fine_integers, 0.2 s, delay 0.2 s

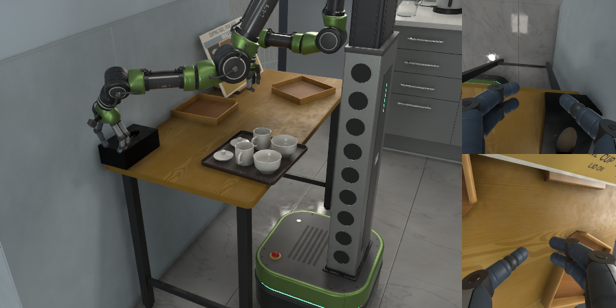R 434 -253 86, 6 -50 -86, 10 -86 50, 28, tips 0 -23 145, 12 22 146, -12 22 147. L 556 541 132, -2 -4 -100, 100 -1 -2, 52, tips 0 36 145, 12 -33 146, -12 -33 146. Base. Camera -438 1542 826, 43 -77 -48, -88 -47 -3
43431,-25310,8594,26109,1518,401,2757,0,-2293,14537,1152,2169,14643,-1151,2179,14682,55612,54114,13154,22239,21964,-731,5199,0,3573,14492,1151,-3336,14614,-1151,-3335,14614,0,0,0

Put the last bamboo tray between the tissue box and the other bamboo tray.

42721,-29425,8680,26161,-3014,-761,2725,0,-2301,14533,1151,2181,14637,-1151,2194,14678,53368,64596,15443,22268,21992,-711,5218,0,3600,14491,1151,-3348,14607,-1151,-3335,14607,-1,-4,2
